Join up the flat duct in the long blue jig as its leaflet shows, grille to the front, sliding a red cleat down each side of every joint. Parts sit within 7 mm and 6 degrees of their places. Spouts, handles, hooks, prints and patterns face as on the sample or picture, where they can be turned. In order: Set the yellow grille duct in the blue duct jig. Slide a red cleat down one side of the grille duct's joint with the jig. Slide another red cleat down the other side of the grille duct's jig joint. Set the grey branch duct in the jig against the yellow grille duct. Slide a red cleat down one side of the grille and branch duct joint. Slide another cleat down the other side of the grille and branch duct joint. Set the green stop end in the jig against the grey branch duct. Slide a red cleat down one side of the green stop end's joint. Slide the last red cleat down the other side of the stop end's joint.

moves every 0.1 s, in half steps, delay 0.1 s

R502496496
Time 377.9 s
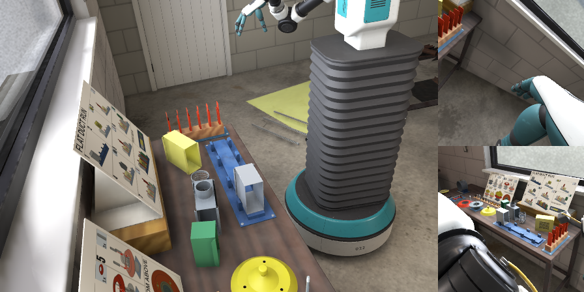C534 R525615635500600500401500488096t515488623i521606624m504606625r487607622l472604602e574621689

B500501503
B500503510
R500498497 B501506520
B501508531
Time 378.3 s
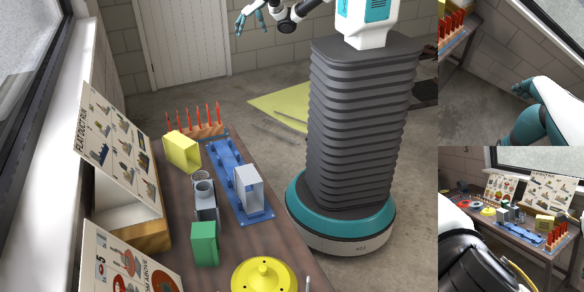C534 R524615631500600499401500485096t515488623i521606624m504606625r487607622l472604602e571621686

B502511541
B502514549
B502516557
B501518563
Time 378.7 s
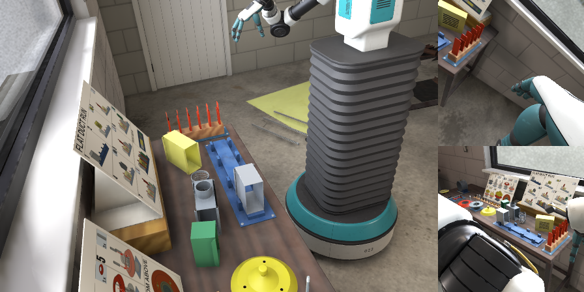C534 R520615610500600500404500471096t515488623i521606624m504606625r487607622l472604602e559621671

R503496498 B502520569
B502521574
B502522578
B502522580
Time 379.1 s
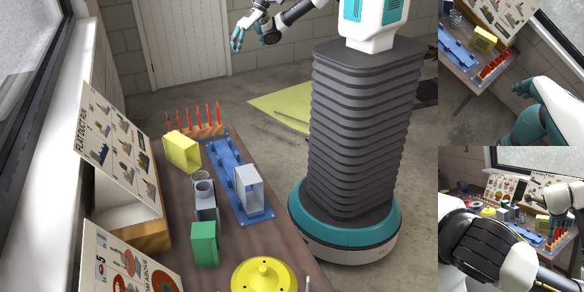C534 R520615577501600500413500450096t515488623i521606624m504606625r487607622l472604602e544621645

B502522579
B502522580
B502522577
B502521574
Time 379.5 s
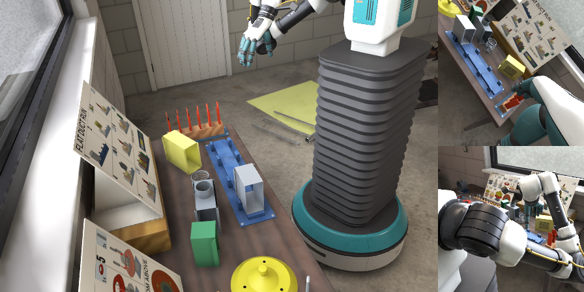C534 R528615542501600500427500431096t515488623i521606624m504606625r487607622l472604602e535621614

B501520570
B501518563
B502516556
B502513548
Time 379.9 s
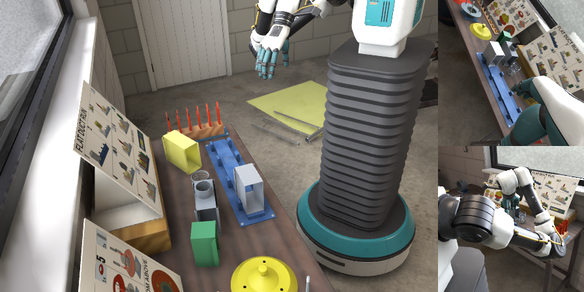C534 R541615516500600500442500418096t515488623i521606624m504606625r487607622l472604602e534621588

B501510539
B501508529
B501506520
B500503510
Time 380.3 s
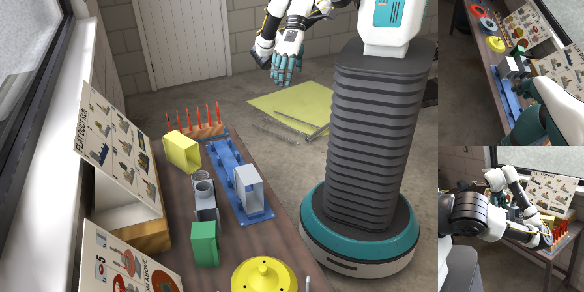C534 R549615504500600500450500413096t515488623i521606624m504606625r487607622l472604602e535621576

hold
hold
hold
hold
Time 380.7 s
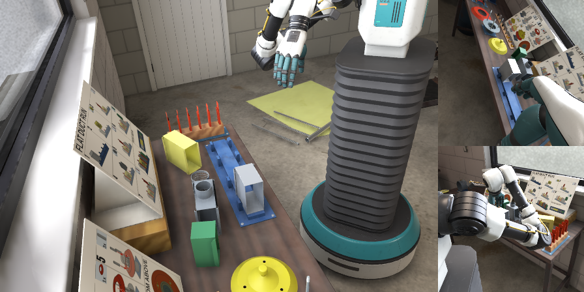C534 R549615504501600500451500413096t515488623i521606624m504606625r487607622l472604602e535621575

hold
hold
Rr500497501
Ri501500500m501500500r500476499l501488505
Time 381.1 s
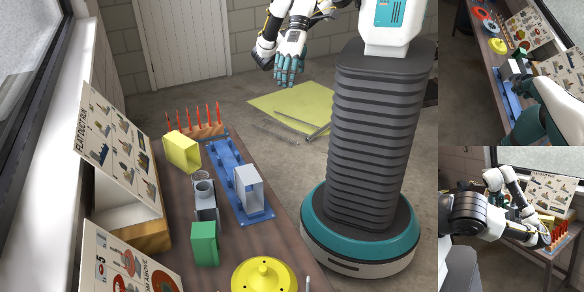C534 R549615504500600500451500413096t515488623i521606624m504606625r487606622l472604602e535621575

Ri502500500m502500500r501442481l505457504
Ri502500500r502441455l507438480
Rr503464451l505451456
Rl503479459
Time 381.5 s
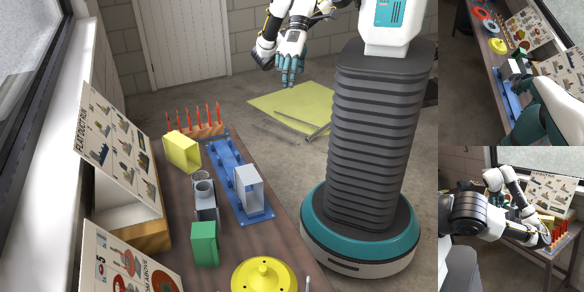C534 R549615504500600500451500413096t515488623i523605624m506606625r489541581l478540584e535621575

hold
Rl500502493
Rr500500498
Rr500500498l500501497
R508498497498502497500r500500496
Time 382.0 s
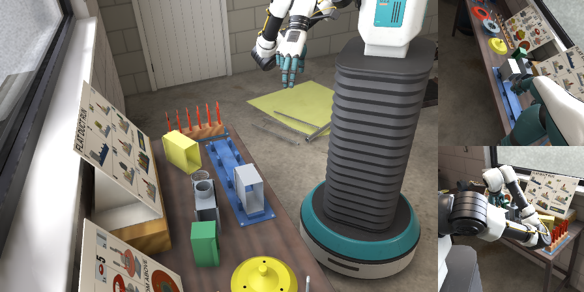C534 R549615504500600500451500413096t515488623i523606624m506606625r490540569l478539562e535621575

R511498494497502492500
R514498489494502489500
R517498486492504486500
R520498484491506482500
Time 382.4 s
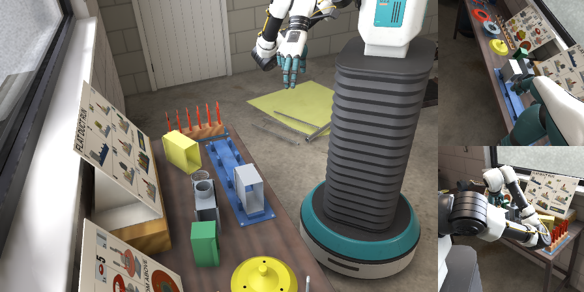C534 R551615502506600497449500414096t515488623i523606624m506606625r490540566l479539560e536622575

R525496483490506477500
R529496479487508474500
R533494477486510470500
R535492477486510466500
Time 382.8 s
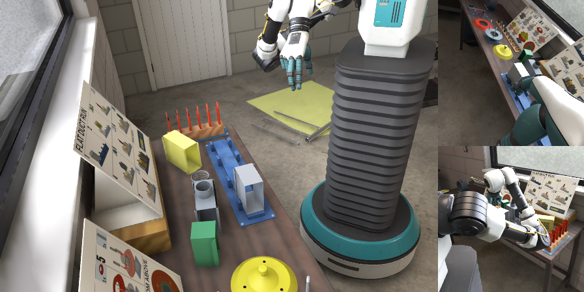C534 R556615498522597489445502416096t515488623i523606624m506606625r490540566l479539560e537623575

R537488476485512461500
R539486475485514456500
R540482473486516450500
R542478472487516444500
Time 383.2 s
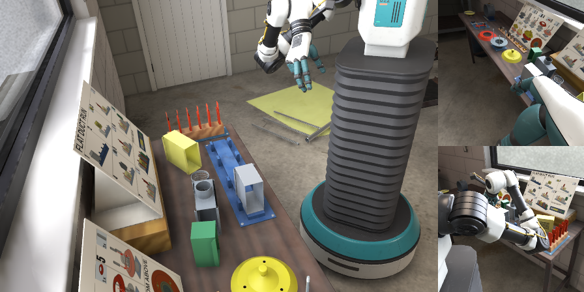C534 R564612493546585476440511421096t515488623i523606624m506606625r490540566l479539560e539625576

R542472472488518440500
R539466472489520435500
R533462474491522431500
R529460475492522425500
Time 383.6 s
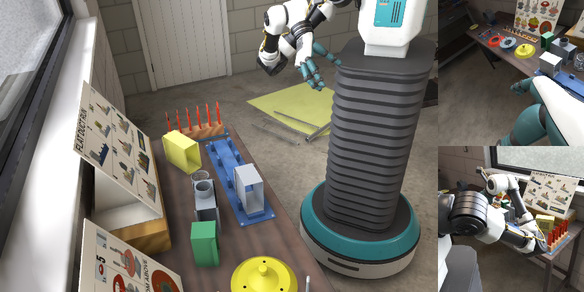C534 R573606487573557462439531427096t515488623i523606624m506606625r490540566l479539560e542628577

R523454477494522421500
R515450478499522414500
R505448478500522410500
R493448478504522405500
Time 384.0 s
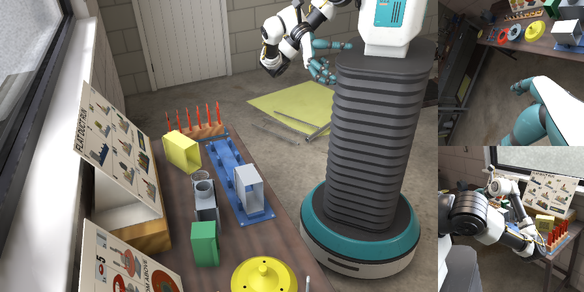C534 R577595481585509449454560435096t515488623i523606624m506606625r490540566l479539560e545632579

R481450479507522403500
R469452481509520399500
R458458482509518396500
R446466484511516392500
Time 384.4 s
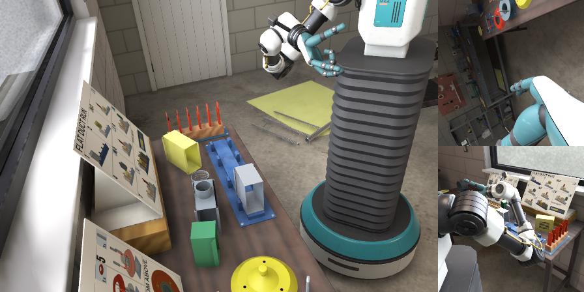C534 R571583477565458436496582443096t515488623i523606624m506606625r490540566l479539560e549635581

R435474485514516389500
R426486487515514386500
R414496489512512383500
R406508490510512380500
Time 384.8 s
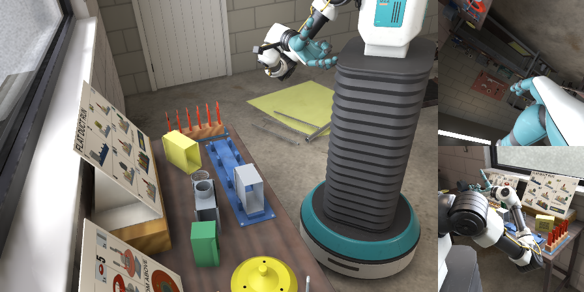C534 R555578474513434426551568448096t515488623i523606624m506606625r490540566l479539560e553638584

R391518492507512377500
R371528495502516374500
R351532498494522377500
R339530503487530390500
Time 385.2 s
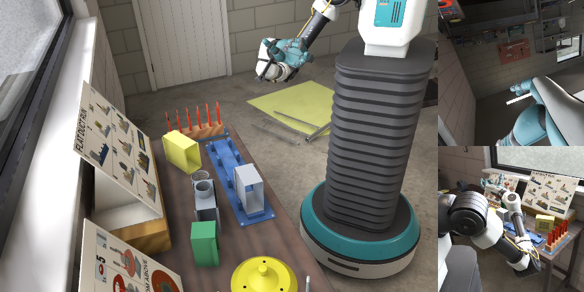C534 R528584472453452426582508443096t515488623i523606624m506606625r490540566l479539560e556640585

R330528507483538404500
R328530514483542417500
R331534522486544427500
R337542527489546432500
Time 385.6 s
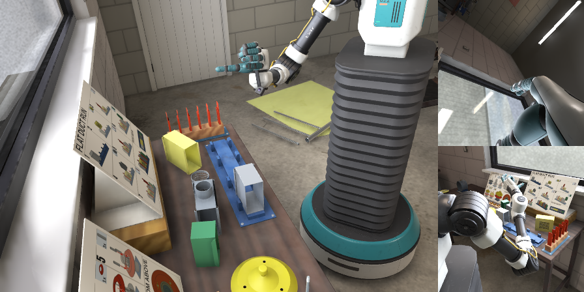C534 R492592475417489446553455428096t515488623i523606624m506606625r490540566l479539560e554639580

R348550531492546432500
R362558535493544434500
R379564537498540436500
R397570538499536437500
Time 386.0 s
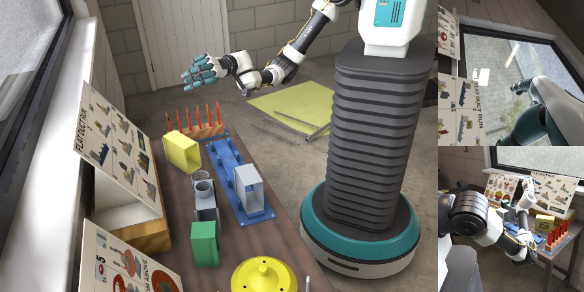C534 R461607483409530472503437422096t515488623i523606624m506606625r490540566l479539560e549635572

R417574537500532439500
R436574535500528439500
R454572532502524442500
R471568528502522445500
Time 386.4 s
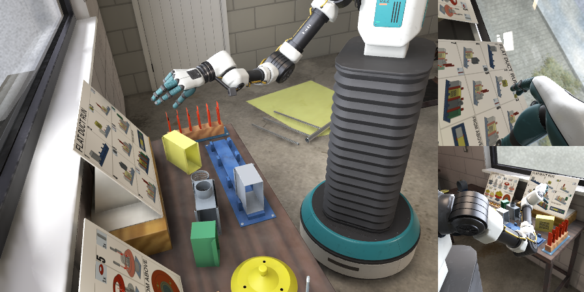C534 R445625491427567489461445426096t515488623i523606624m506606625r490540566l479539560e544629565

R487564523503518446500
R498556520502514450500
R507548515501510453500
R513542513501508456500
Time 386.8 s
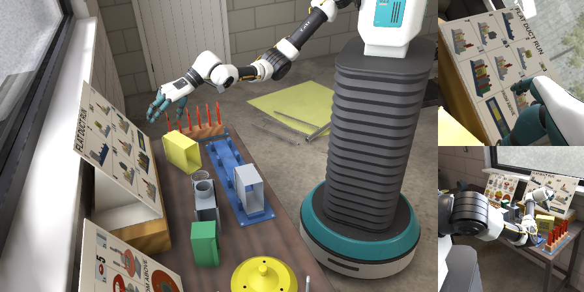C534 R443639495455589498436466432096t515488623i523606624m506606625r490540566l479539560e541624561

R517534509502506460500
R521528507501506463500
R522522503501504469500
R522516503500502472500
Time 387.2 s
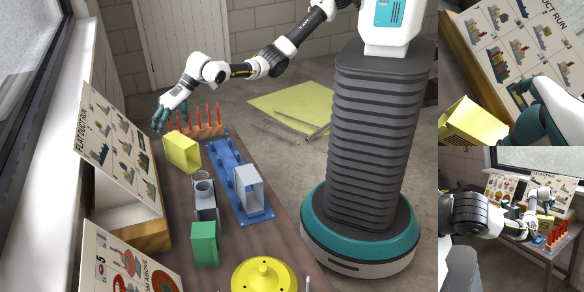C534 R448648497482598500426486435096t515488623i523606624m506606625r490540566l479539560e538620558

R520512502500500477500
R517506502501500482500
R515506503502500486500
R513502500500500490500
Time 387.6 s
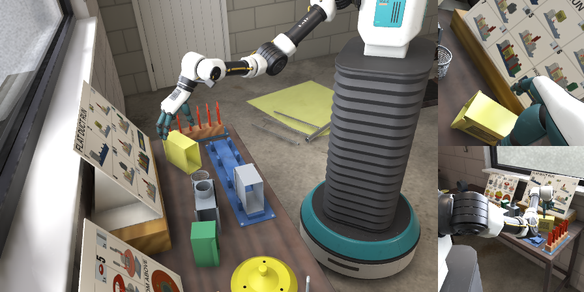C534 R451651497497600500424498435096t515488623i523606624m506606625r490540566l479539560e537617556

hold
hold
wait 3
R505492503
R507492502
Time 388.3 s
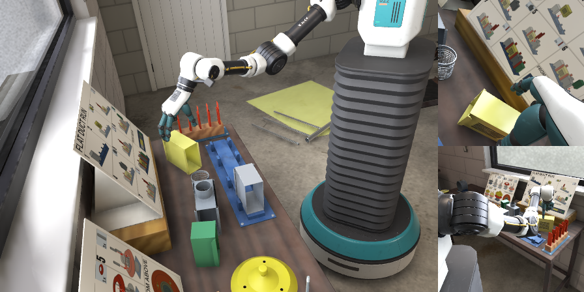C534 R452651497500600500424500435096t515488623i523606624m506606625r490540566l479539560e537617556

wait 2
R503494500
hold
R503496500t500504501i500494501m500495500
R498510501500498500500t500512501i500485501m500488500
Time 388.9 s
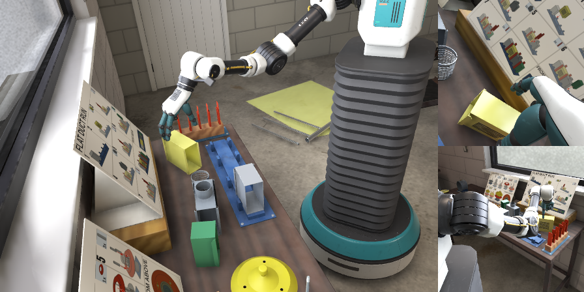C534 R453651497500600500424500435096t515488623i523605624m506606625r490540566l479539560e537617556

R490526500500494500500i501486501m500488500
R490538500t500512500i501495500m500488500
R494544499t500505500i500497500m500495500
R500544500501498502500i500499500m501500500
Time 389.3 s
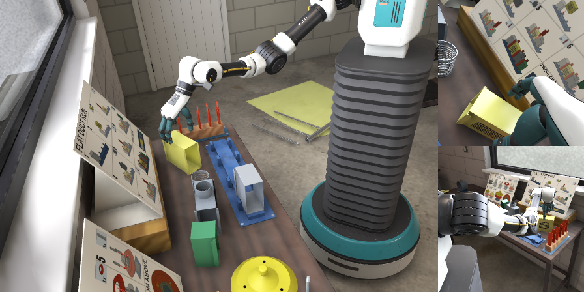C534 R451657497500600500426500433074t515502624i524592626m506591625r490540566l479539560e537616554

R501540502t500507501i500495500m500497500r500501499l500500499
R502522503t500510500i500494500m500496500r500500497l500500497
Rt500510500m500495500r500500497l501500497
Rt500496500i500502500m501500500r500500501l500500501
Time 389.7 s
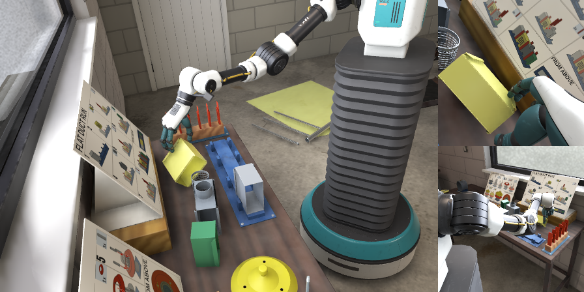C534 R450664497500600501427500432062t515510625i524586626m506588625r490540564l478539558e538617553

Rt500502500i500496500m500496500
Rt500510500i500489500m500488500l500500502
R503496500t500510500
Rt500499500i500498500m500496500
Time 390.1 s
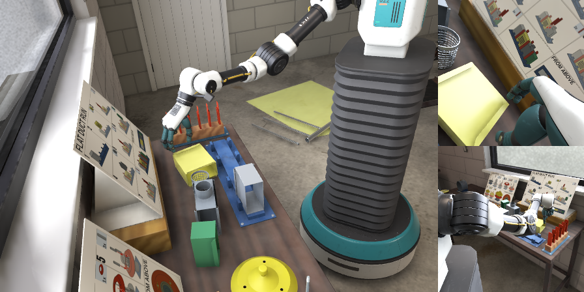C534 R450664497500600501426500432048t515516625i524579626m506580626r490540566l479539560e537617553

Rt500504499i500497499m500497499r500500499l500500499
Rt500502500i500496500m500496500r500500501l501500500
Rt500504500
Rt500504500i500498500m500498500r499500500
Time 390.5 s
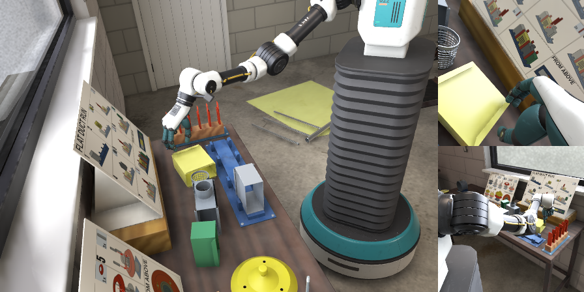C534 R450664497500600501426500432039t515519625i524574625m506574625r490540566l479539559e537616553

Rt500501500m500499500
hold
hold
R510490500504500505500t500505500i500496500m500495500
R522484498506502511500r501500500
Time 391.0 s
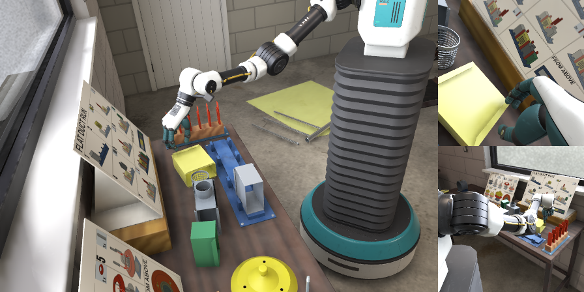C534 R450664497500600501426500432036t515521625i524572625m506572625r490540566l479539560e538617553

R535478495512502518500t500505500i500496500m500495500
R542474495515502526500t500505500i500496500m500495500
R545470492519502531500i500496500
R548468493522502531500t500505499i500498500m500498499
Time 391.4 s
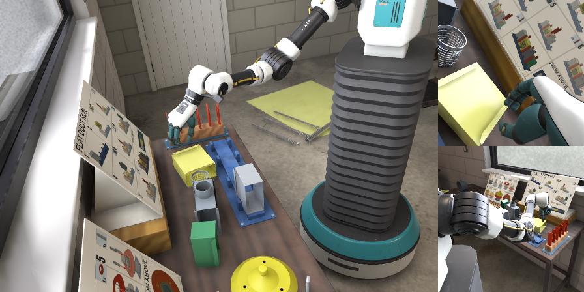C534 R456660496485598509426495433023t515528625i524567625m506565625r491540566l479539560e545627556

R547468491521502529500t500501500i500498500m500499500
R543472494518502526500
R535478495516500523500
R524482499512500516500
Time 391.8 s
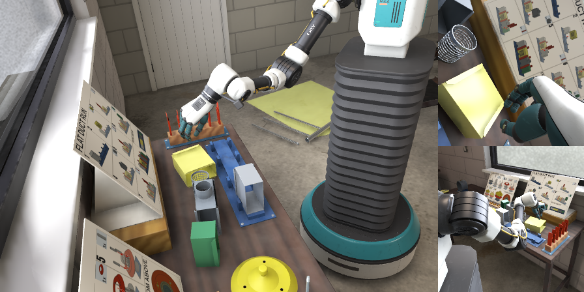C534 R464655495466591523426490433019t515530625i524564625m506564625r491540566l479539560e553633554

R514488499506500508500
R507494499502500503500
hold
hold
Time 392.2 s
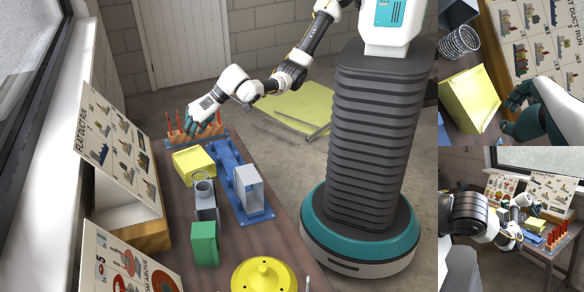C534 R466653495461588527427488432019t515529625i524564625m506564625r491540566l479539560e555634553

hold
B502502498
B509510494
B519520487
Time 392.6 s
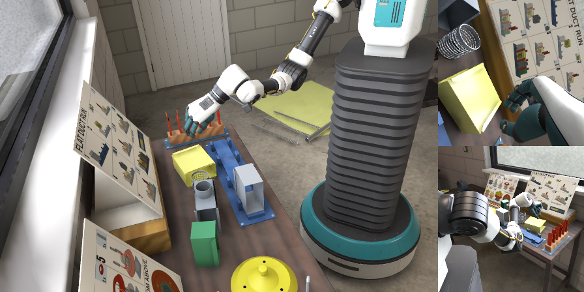C534 R466653495462588526427488433019t515529625i524564625m506564625r491540566l479539560e556634552

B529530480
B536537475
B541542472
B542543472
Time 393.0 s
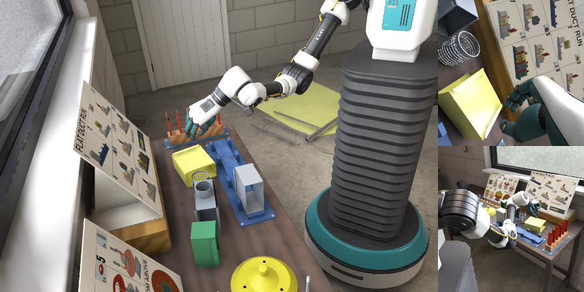C534 R468653488463588529423488437019t515529625i524564625m506564625r491540566l479539560e561634537

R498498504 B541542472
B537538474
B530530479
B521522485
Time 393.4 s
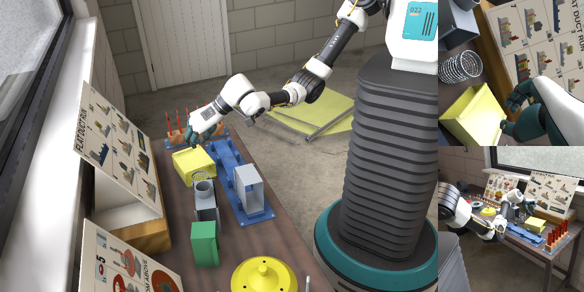C534 R468653478466588532418489444019t515529625i524564625m506564625r491540566l479539560e565634522

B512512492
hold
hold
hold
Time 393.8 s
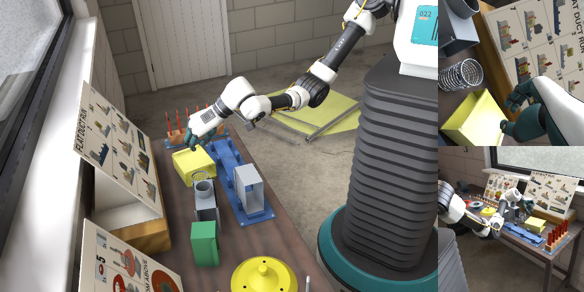C534 R468653476466588533417488446019t515529625i524564625m506564625r491540566l479539560e566635520

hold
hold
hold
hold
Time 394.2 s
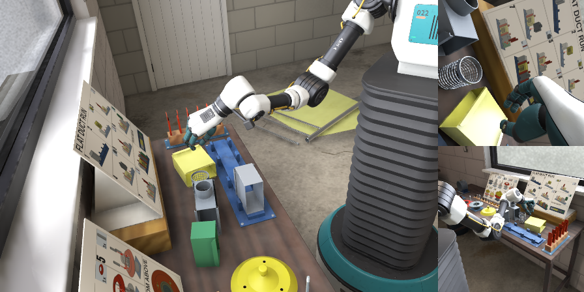C534 R468653476466588533417489446019t515529625i524564625m506564625r491540566l479539560e566634519

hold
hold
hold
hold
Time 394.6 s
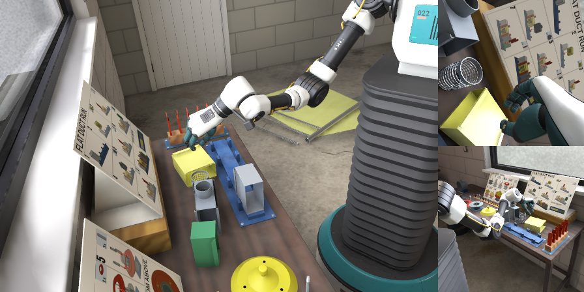C534 R468653477467588533417489446019t515529625i524564625m506564625r491540566l479539560e566634519

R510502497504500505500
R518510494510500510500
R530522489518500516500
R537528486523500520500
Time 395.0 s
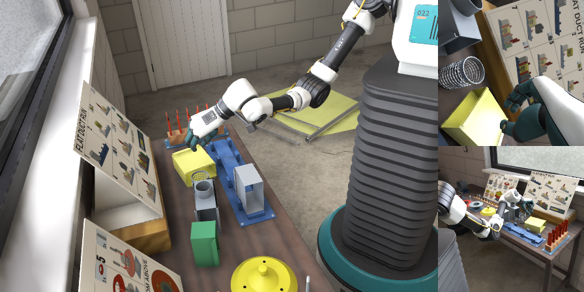C534 R470655476463585536417487445019t515529625i524564625m506564625r491540566l479539560e570637518

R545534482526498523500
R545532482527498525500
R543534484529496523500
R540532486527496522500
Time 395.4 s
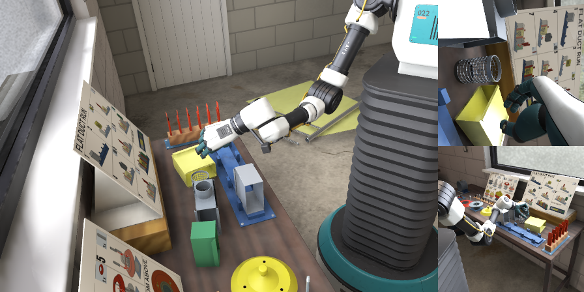C534 R478661473450571550420485442019t515529625i524564625m506564625r491540566l479539560e581642514

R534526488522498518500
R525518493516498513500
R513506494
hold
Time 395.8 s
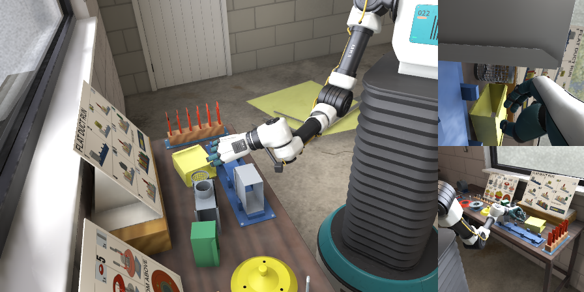C534 R483666471442557558423485438019t515529625i524564625m506564625r491540566l479539560e586644513

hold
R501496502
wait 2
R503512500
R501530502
